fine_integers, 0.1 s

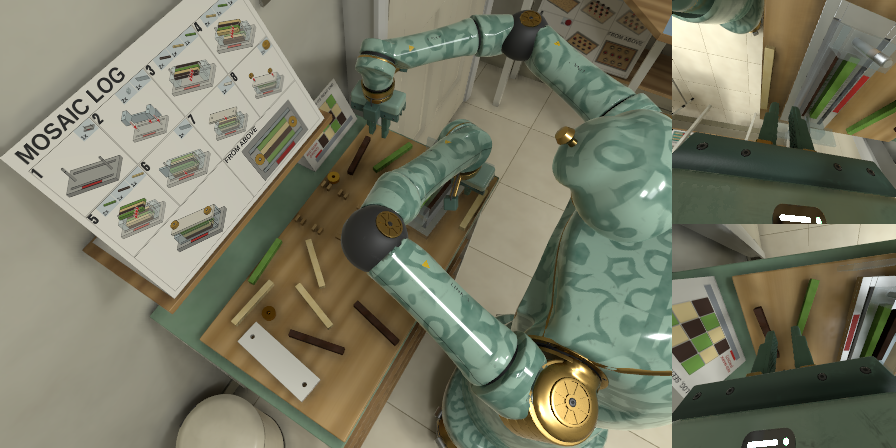R 609 -183 110, -1 -1 -100, -100 -10 1, 21. L 374 -139 105, -3 -28 -96, 100 -5 -1, 15. Base. Camera 248 451 972, 32 -38 -87, -84 -54 -7
60875,-18325,11030,23135,-21016,-69,2096,37431,-13852,10545,21291,20310,-3157,1548,0,0,0

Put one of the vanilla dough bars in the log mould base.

63722,-15908,8619,23765,-20507,84,2096,34604,-14441,8797,21333,20819,-2523,1547,1,-3,4
